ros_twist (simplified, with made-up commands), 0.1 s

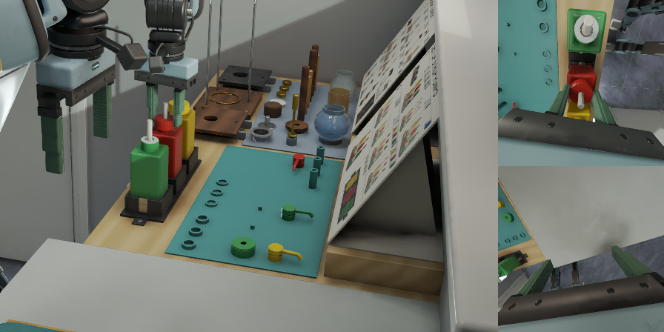R 443 -263 309, 0 -1 -100, 0 -100 1, 110. L 352 237 148, 0 0 -100, -100 5 0, 41. Base. Camera 887 -1062 717, -24 87 -43, 95 30 6

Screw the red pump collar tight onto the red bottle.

right_twist: {linear: {x: 0.000, y: 0.000, z: 0.000}, angular: {x: 0.00, y: 0.00, z: 0.00}}
right_gripper: {position: 0.110}
left_twist: {linear: {x: 0.004, y: 0.002, z: -0.004}, angular: {x: -0.04, y: 0.06, z: -2.14}}
left_gripper: {position: 0.031}
cmd_vel: {linear: {x: 0.000, y: 0.000}, angular: {z: 0.00}}
